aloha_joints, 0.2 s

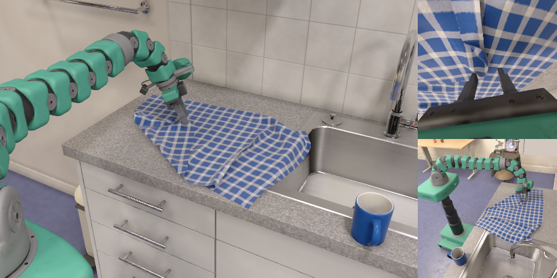R joints -36 32 15 -3 -16 28 64, 820 84 30, 22 -31 -93, 84 54 2, 45. Torso joints 436. Camera -257 -625 713, 74 43 -51, 49 -87 -1
[-0.620, 0.561, 0.261, -0.047, -0.284, 0.491, 1.113, 0.41, 0.436]

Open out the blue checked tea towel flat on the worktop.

[-0.599, 0.556, 0.246, -0.034, -0.299, 0.479, 1.141, 0.41, 0.432]
